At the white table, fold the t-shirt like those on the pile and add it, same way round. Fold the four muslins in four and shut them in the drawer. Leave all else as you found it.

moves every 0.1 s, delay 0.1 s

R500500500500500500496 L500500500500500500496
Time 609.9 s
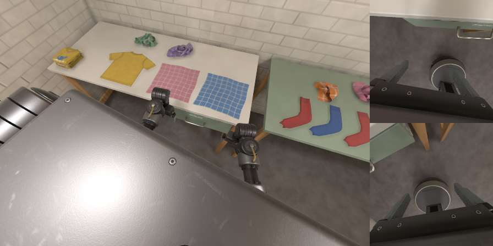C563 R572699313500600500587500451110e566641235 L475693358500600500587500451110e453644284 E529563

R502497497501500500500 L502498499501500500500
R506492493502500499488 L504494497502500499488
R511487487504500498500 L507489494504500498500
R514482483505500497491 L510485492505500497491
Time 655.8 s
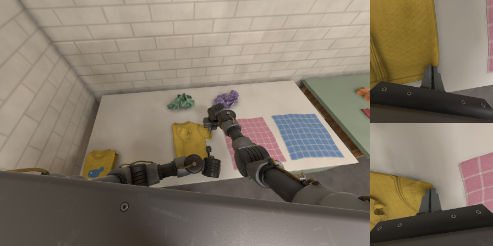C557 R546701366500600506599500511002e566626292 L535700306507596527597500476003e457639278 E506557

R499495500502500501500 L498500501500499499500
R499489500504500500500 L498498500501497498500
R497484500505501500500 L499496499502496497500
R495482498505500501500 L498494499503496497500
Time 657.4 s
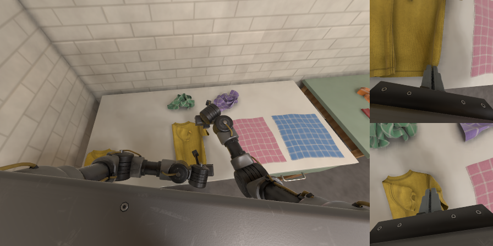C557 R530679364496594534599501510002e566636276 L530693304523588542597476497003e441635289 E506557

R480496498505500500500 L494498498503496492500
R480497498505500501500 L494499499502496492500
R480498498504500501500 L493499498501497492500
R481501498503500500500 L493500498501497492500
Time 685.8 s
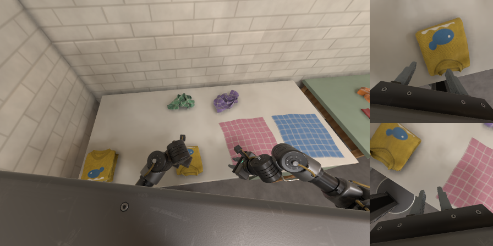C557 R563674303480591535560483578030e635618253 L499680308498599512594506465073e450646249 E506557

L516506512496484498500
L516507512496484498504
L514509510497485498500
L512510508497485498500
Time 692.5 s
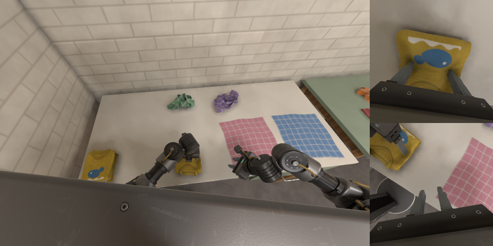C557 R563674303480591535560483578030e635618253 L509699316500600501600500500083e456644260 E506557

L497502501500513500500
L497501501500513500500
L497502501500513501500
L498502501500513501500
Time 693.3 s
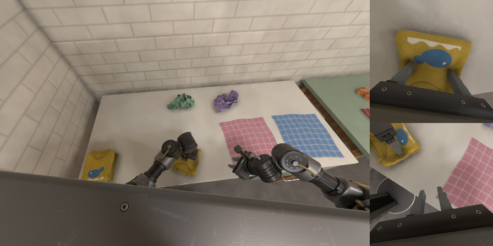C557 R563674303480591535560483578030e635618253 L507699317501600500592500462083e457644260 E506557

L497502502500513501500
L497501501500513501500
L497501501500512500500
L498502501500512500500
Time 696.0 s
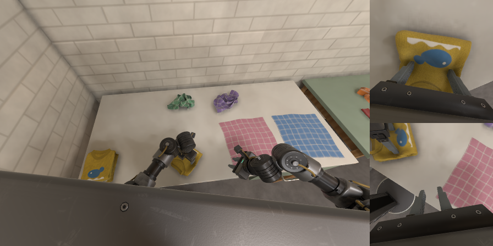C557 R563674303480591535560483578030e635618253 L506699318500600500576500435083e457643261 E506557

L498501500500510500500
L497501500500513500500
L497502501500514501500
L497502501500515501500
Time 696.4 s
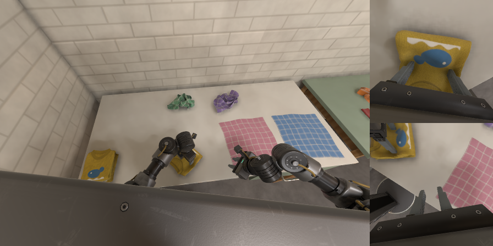C557 R563674303480591535560483578030e635618253 L505699318500600500565500424083e457643262 E506557

L497501501500515501500
L497501500500515500500
L496502501500515500500
L496502501500515500500
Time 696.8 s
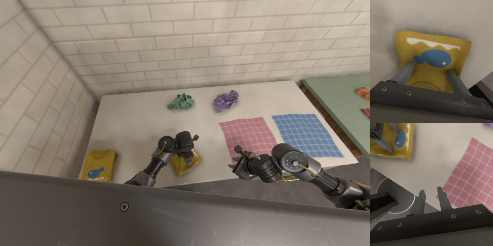C557 R563674303480591535560483578030e635618253 L504699318500600500548500412083e458643262 E506557

L497501501500515501500
L497501501500515501500
L497501501500515500500
L497501501500515500500
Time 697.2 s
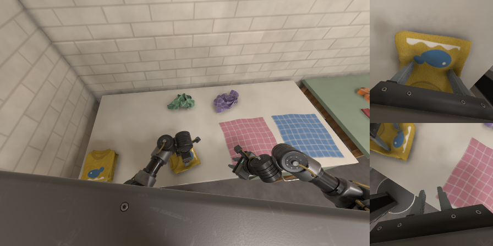C557 R563674303480591535560483578030e635618253 L503699319499600500531500405083e458643262 E506557

L497501501500515500500
L497501501500515500500
L497501501500515500500
L497501501500515500500
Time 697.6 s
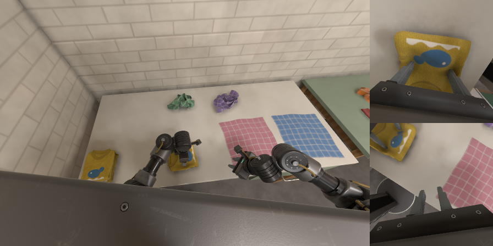C557 R563674303480591535560483578030e635618253 L502699319500600500508500400083e459643263 E506557

L497501501500515500500
L497501501501515500500
L497502501501515500500
L497502501500515500500
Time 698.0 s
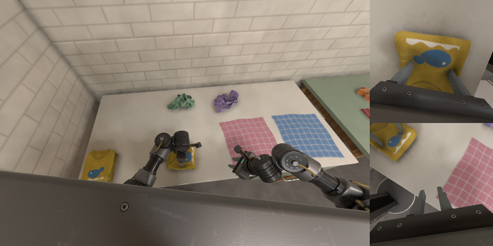C557 R563674303480591535560483578030e635618253 L500699319500600500487500401083e459643264 E506557

L497501501500515500500
L497501500500515501500
L496501501500515501500e498501500
L496501501500515500500
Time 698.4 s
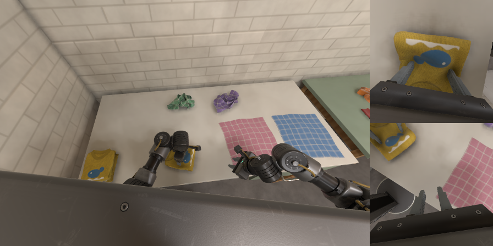C557 R563674303480591535560483578030e635618253 L499699320499600500467500406083e460642264 E506557

L496501501500516500500
L497501500500515500500
L497502501500515500500
L497501501500515500500e496501499
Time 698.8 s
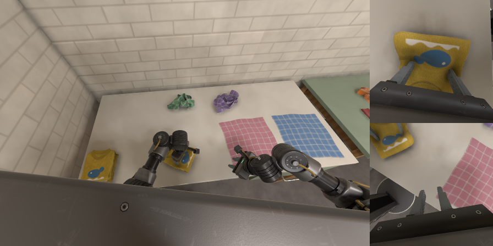C557 R563674303480591535560483578030e635618253 L498699320499600500450500414083e460642264 E506557

L497501501500515500500
L497501500500515500500
L497501501500515500500
L497502501500515500500e497501500
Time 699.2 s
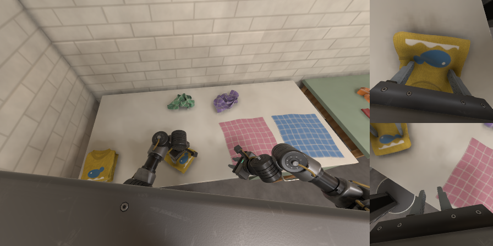C557 R563674304480591535560483578030e635618253 L497699320499600500431500428083e460642264 E506557

L497501501500515500500
L497501500500515500500
L497501500500515500500e496500500
L497501501500515500500
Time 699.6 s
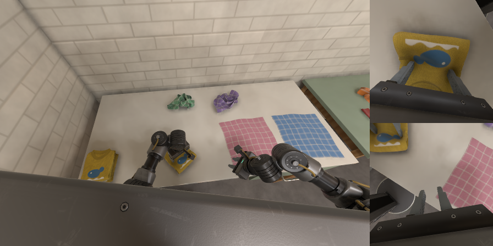C557 R563674303480591535560483578030e635618253 L496699321499600500419499441083e460642264 E506557

L497502500500515500500
L497502501500515500500
L497501501500515500500e498501498
L497501500500515500500
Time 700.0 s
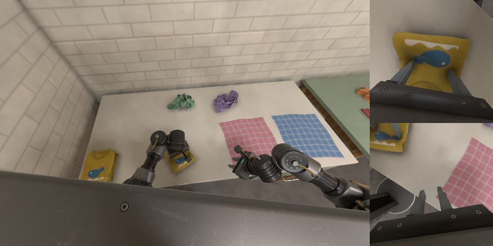C557 R563674303480591535560483578030e635618253 L495699321499600500407499462083e460642264 E506557

L496501500500515500500
L497501500500515500500
L497502501500514500500
L498502501500512500500e497501500
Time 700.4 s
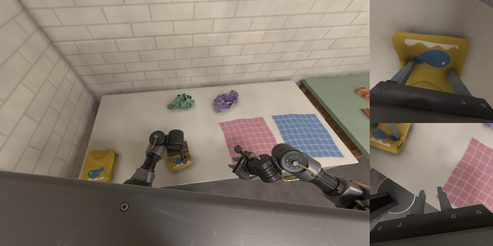C557 R563674303480591535560483578030e635618253 L494699321499600500402499482083e460642264 E506557

L498501501500510500500
L498501500500507500500
hold
hold
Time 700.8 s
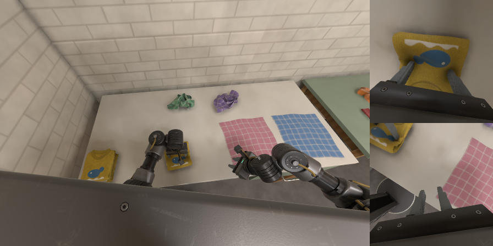C557 R563673303480591535560483578030e635618254 L493699321499600500400499491083e460642264 E506557

hold
hold
L500500500
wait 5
L499501500
L496501500
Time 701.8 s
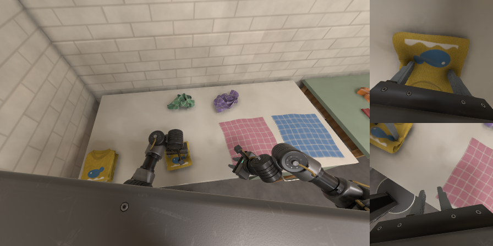C557 R563674303480591535560483578030e635618254 L493699321499600500400499491083e460642264 E506557

L493501499
L489501498e495503491
L486501498500499500500e492504488
L482501498e492504487
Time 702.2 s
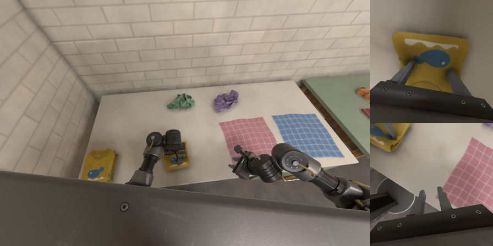C557 R563674303480591535560483578030e635617253 L490699321499600500400499491083e460643262 E506557

L481501498e494502489
L481501498e495502491
L481502498500500500500e495502490
L481501498e494502489
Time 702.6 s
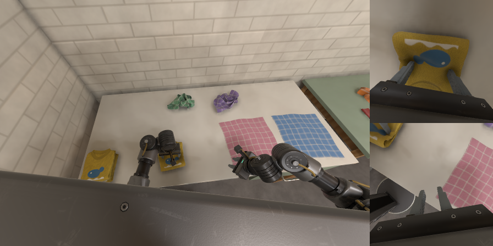C557 R563674303480591535560483578030e635618254 L483699320500600500400500490083e458644257 E506557

L480501498
L480502498500499500500
L481502498
L482502498
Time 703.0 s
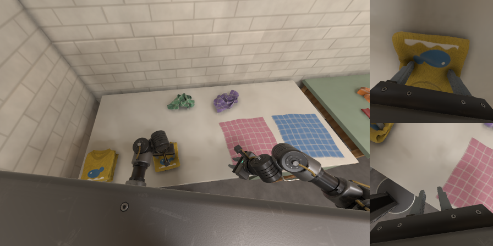C557 R563673304480591535560483578030e635618254 L476699319500600500401500490083e456644253 E506557

L483502498
L486501498
L489502498
L494502499
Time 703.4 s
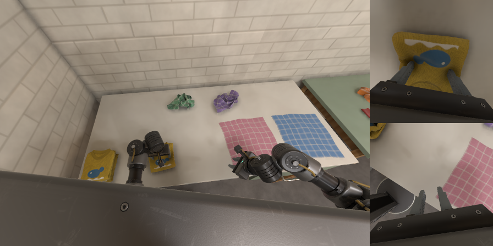C557 R563674303480591535560483578030e635618254 L469699319500600500401500490083e456645251 E506557

hold
hold
hold
Le494501497
Le489502493
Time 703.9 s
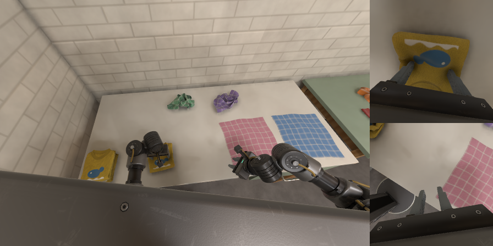C557 R563674303479591535560483578030e635618254 L469699318500600500401500490083e456645251 E506557

Le486502491
Le485502492
Le485501493
Le486501493
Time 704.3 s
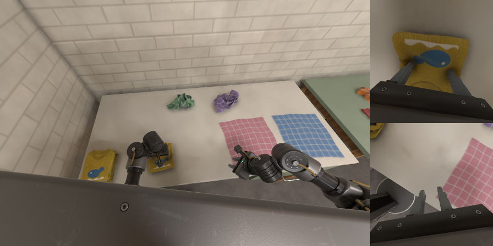C557 R563673303479591535560483578030e635618254 L469699318500600500401500490083e451646248 E506557

L499500500500499499500e489501494
L498495500500496500500
L498490501500492500500
L499487501500488500500
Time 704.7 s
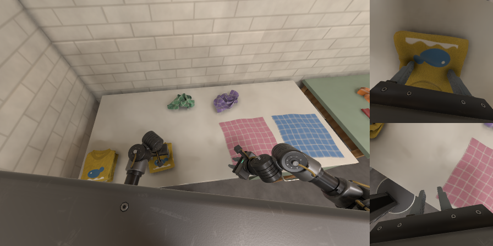C557 R563674303480591535560483578030e635618253 L468697318500600500401500484083e449646246 E506557

L500487500500485500494
L500489501500482500496
L499492501500481500497
L499495501500481500500
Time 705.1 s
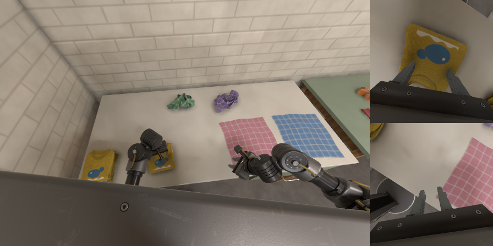C557 R563674303480591535560483578030e635618253 L468692319500600500408500460079e451646245 E506557

L499496501500481500494
L500496501500481500500
L500497501500481500497
L500498501499481500500
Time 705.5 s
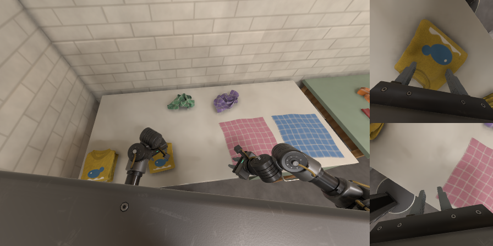C557 R563674303480591535560483578030e635618253 L468691319500600500420500439070e450646245 E506557

L500498502499481500496
L500498502500482500500
L500499501500482500497
L500500501500481500500
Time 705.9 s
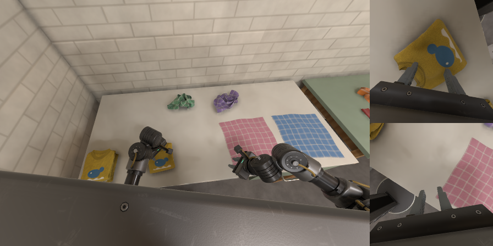C557 R563674303480591535560483578030e635618253 L468690320501600499443500418063e449646246 E506557

L500501501500481500497
L501501502500481500500
L501501502500481500497
L501501501500481500500
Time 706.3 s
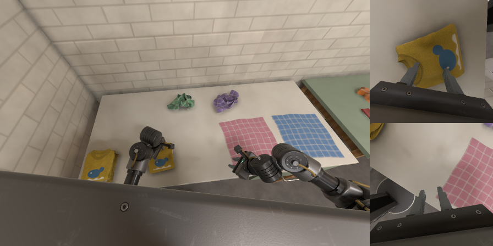C557 R563674303480591535560483578030e635618253 L468690320501600500468500405057e447646247 E506557

L501502500500481500497
L501502501500481501500
L501503501500482501500
L501503501500483500500
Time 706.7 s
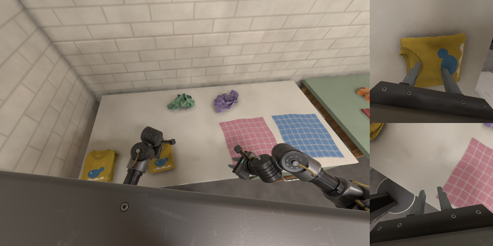C557 R563674303480591535560483578030e635618253 L469691321500600500495500400054e444646248 E506557

L501503501500485499496
L501503501500488500500
L501502500500491500500
L500501500
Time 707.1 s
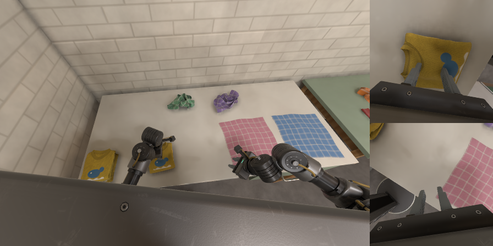C557 R563674303480591535560483578030e635618253 L469693321500600500513500401050e444646248 E506557

hold
L500500500500500500500
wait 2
L500503499
L500506498
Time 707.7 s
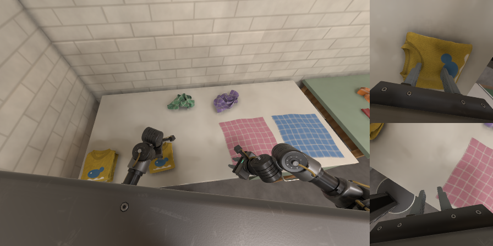C557 R563674303480591535560483578030e635618253 L469693321500600500514500401050e444646248 E506557

L500508497
L500507498
L501507498
L501507498
